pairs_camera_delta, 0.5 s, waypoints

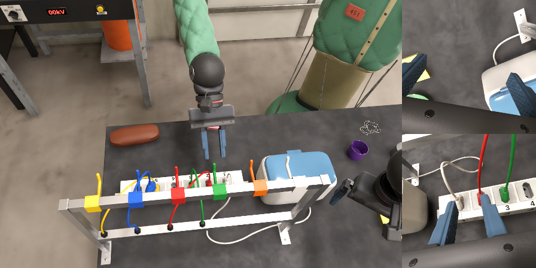R 35 50 801, 9 98 18, -99 11 -8, 32. L 356 178 691, -2 54 84, -84 -46 28, 110. Camera 836, 2 -54 -84

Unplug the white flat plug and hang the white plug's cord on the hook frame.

R: position x=+32 y=+23 z=+31 rotation rx=+2.4 ry=-0.1 rz=+1.8 | L: position x=+1 y=+1 z=+0 rotation rx=-0.1 ry=+0.0 rz=+0.0
